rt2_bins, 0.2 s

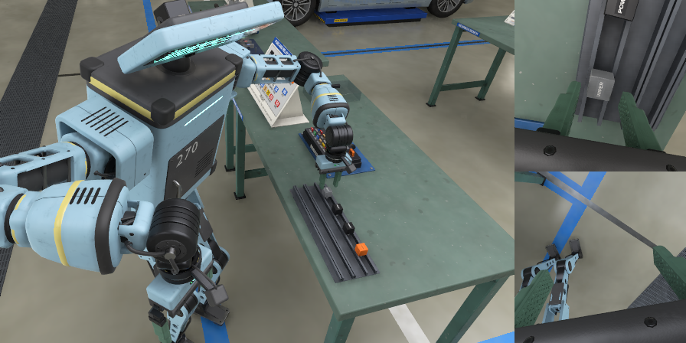R 372 -425 332, 0 0 -100, 0 -100 0, 110. L 412 330 72, 0 0 -100, -73 -68 0, 43. Base. Camera 633 -694 952, -34 69 -64, 88 47 4

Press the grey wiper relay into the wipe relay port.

0 128 128 128 128 128 128 0 128 127 128 128 128 128 156 128 128 128
